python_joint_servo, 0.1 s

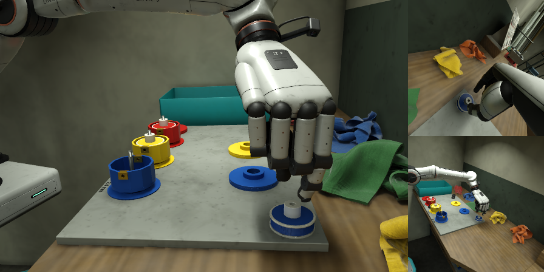R joints -10 46 51 -58 82 48, 840 29 893, -1 0 -100, 61 -80 0, 21, tips 21 37 176, 22 97 178, 9 61 105, -14 57 94, -31 55 85. Torso joints 355. Base. Camera 898 -397 1095, -40 87 -30, 92 40 -5
arm.servo_j([-0.176, 0.800, 0.884, -1.018, 1.425, 0.839])
arm.gripper.move(0.021)
arm.move_thumb(0.021, 0.037, 0.176)
arm.move_index(0.022, 0.097, 0.178)
arm.move_middle(0.009, 0.061, 0.105)
arm.move_ring(-0.014, 0.057, 0.094)
arm.move_little(-0.031, 0.055, 0.085)
torso.move(0.355)
base.move(0.000, 0.000, 0.000)

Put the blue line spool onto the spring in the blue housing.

arm.servo_j([-0.177, 0.796, 0.894, -1.017, 1.413, 0.852])
arm.move_index(0.021, 0.096, 0.178)
arm.move_little(-0.030, 0.055, 0.085)
